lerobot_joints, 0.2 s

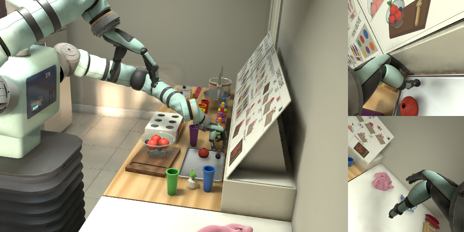R joints 112 85 -67 99 -120 107 -173, 480 -290 463, 0 0 -100, 100 0 0, 81, tips 13 -10 103, 18 89 104, 3 90 105. L joints 64 45 -64 73 52 -82 118, 656 275 54, 20 -2 -98, -76 -64 -14, 14, tips 13 -21 105, 13 -58 105, 5 -36 62. Torso joints 284. Base. Camera 717 -1072 697, -17 92 -36, 98 19 3
{"right_j1.pos": 112.4, "right_j2.pos": 85.1, "right_j3.pos": -66.9, "right_j4.pos": 99.4, "right_j5.pos": -120.2, "right_j6.pos": 107.3, "right_j7.pos": -172.6, "right_grip.pos": 100, "right_thumb_x.pos": 12.6, "right_thumb_y.pos": -10.4, "right_thumb_z.pos": 103.3, "right_index_x.pos": 17.8, "right_index_y.pos": 89.0, "right_index_z.pos": 104.3, "right_middle_x.pos": 3.4, "right_middle_y.pos": 89.6, "right_middle_z.pos": 105.3, "left_j1.pos": 64.0, "left_j2.pos": 45.1, "left_j3.pos": -64.0, "left_j4.pos": 73.3, "left_j5.pos": 52.2, "left_j6.pos": -82.3, "left_j7.pos": 118.0, "left_grip.pos": 17, "left_thumb_x.pos": 12.9, "left_thumb_y.pos": -20.8, "left_thumb_z.pos": 104.9, "left_index_x.pos": 13.2, "left_index_y.pos": -58.0, "left_index_z.pos": 105.5, "left_middle_x.pos": 4.8, "left_middle_y.pos": -36.1, "left_middle_z.pos": 61.9, "t1.pos": 284.0, "forward.pos": 0.0, "left.pos": 0.0, "turn_left.pos": 0.0}

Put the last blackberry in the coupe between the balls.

{"right_j1.pos": 112.3, "right_j2.pos": 85.1, "right_j3.pos": -66.9, "right_j4.pos": 99.4, "right_j5.pos": -120.2, "right_j6.pos": 107.3, "right_j7.pos": -172.6, "right_grip.pos": 100, "right_thumb_x.pos": 12.6, "right_thumb_y.pos": -10.3, "right_thumb_z.pos": 103.3, "right_index_x.pos": 17.8, "right_index_y.pos": 89.0, "right_index_z.pos": 104.3, "right_middle_x.pos": 3.4, "right_middle_y.pos": 89.6, "right_middle_z.pos": 105.3, "left_j1.pos": 64.0, "left_j2.pos": 44.9, "left_j3.pos": -64.1, "left_j4.pos": 73.0, "left_j5.pos": 52.2, "left_j6.pos": -82.1, "left_j7.pos": 117.9, "left_grip.pos": 17, "left_thumb_x.pos": 12.8, "left_thumb_y.pos": -20.2, "left_thumb_z.pos": 104.9, "left_index_x.pos": 13.2, "left_index_y.pos": -58.1, "left_index_z.pos": 105.5, "left_middle_x.pos": 4.7, "left_middle_y.pos": -36.2, "left_middle_z.pos": 62.0, "t1.pos": 284.0, "forward.pos": 0.0, "left.pos": -0.1, "turn_left.pos": 0.0}
